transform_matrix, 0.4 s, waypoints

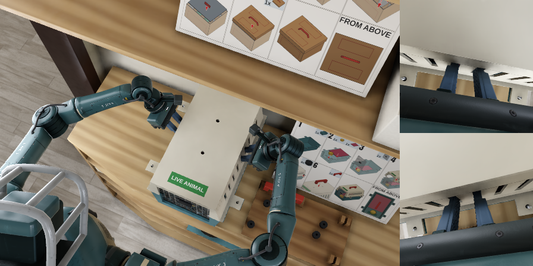R 536 -318 1060, 1 54 -84, 100 -2 0, 23. L 537 -84 1058, 0 -55 -83, -100 1 0, 23. Base. Camera 58 -372 2248, 37 17 -91, 41 -91 0
right matrix: 0.016 1.000 0.009 0.536 0.841 -0.018 0.540 -0.318 0.540 -0.001 -0.841 1.060; gripper: 0.023
left matrix: -0.010 -1.000 -0.004 0.537 -0.833 0.011 -0.552 -0.084 0.552 -0.002 -0.834 1.058; gripper: 0.023
base: 0.000 0.000 0.000

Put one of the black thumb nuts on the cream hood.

right matrix: 0.012 1.000 0.002 0.536 0.839 -0.011 0.544 -0.337 0.544 -0.005 -0.839 1.090
left matrix: -0.013 -1.000 -0.001 0.536 -0.836 0.011 -0.548 -0.065 0.548 -0.007 -0.837 1.087
